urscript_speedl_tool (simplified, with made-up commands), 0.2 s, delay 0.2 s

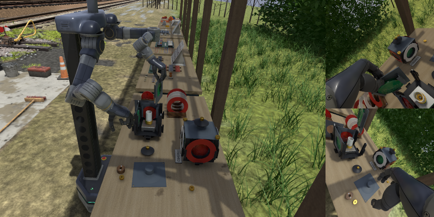R -164 539 785, 0 100 0, 88 0 47, 58, tips 15 10 124, 24 83 125, 6 83 125, -10 40 66, -21 39 59. L 1 468 1205, 8 100 -2, -96 8 28, 0, tips 15 -42 124, 23 -53 125, 6 -53 124, -10 -43 56, -22 -42 51. Base. Camera 841, 2 48 87, 100 -5 0

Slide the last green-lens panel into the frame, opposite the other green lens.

right: speedl(in_tool([-0.001, -0.001, 0.001, 0.00, 0.00, 0.00]), a=5)
right: rq_move(103)
right: set_thumb([0.000, 0.000, 0.000])
right: set_index([0.000, 0.000, 0.000])
right: set_middle([0.000, 0.000, 0.000])
right: set_ring([0.000, 0.000, 0.000])
right: set_little([0.000, 0.000, 0.000])
left: speedl(in_tool([0.068, -0.044, 0.048, 0.02, -0.05, -0.48]), a=5)
left: rq_move(255)
left: set_thumb([0.000, 0.000, 0.000])
left: set_index([0.000, 0.000, 0.000])
left: set_middle([0.000, 0.000, 0.000])
left: set_ring([0.000, 0.000, 0.000])
left: set_little([0.000, 0.000, 0.000])
set_base([0.000, 0.000, 0.00])
